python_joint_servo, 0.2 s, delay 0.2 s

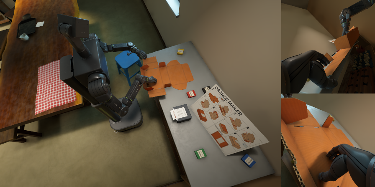R joints 4 13 -39 109 -4 -71 28, 425 -34 15, 0 0 -100, 97 25 0, 50, tips 13 8 105, 18 71 105, 3 71 105, -10 71 102, -23 73 92. L joints -4 36 -5 73 129 -61 -109, 436 273 12, 39 -57 -73, -41 60 -69, 50, tips 12 -8 104, 17 -70 105, 4 -71 105, -10 -71 102, -23 -73 92. Torso joints 831. Base. Camera 305 -661 1119, -1 45 -89, 95 -27 -14
right.servo_j([0.075, 0.220, -0.675, 1.895, -0.072, -1.235, 0.489])
right.gripper.move(0.050)
right.move_thumb(0.013, 0.008, 0.105)
right.move_index(0.018, 0.071, 0.105)
right.move_middle(0.003, 0.071, 0.105)
right.move_ring(-0.010, 0.071, 0.102)
right.move_little(-0.023, 0.073, 0.092)
left.servo_j([-0.077, 0.628, -0.087, 1.272, 2.245, -1.059, -1.899])
left.gripper.move(0.050)
left.move_thumb(0.012, -0.008, 0.104)
left.move_index(0.017, -0.070, 0.105)
left.move_middle(0.004, -0.071, 0.105)
left.move_ring(-0.010, -0.071, 0.102)
left.move_little(-0.023, -0.073, 0.092)
torso.move(0.831)
base.move(0.000, 0.000, 0.000)

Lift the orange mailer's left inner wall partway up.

right.servo_j([0.080, 0.216, -0.673, 1.866, -0.054, -1.235, 0.484])
right.gripper.move(0.053)
right.move_index(0.018, 0.070, 0.105)
right.move_middle(0.003, 0.078, 0.108)
left.servo_j([-0.034, 0.618, -0.141, 1.292, 2.228, -1.009, -1.866])
left.move_thumb(0.013, -0.008, 0.104)
left.move_ring(-0.010, -0.072, 0.102)
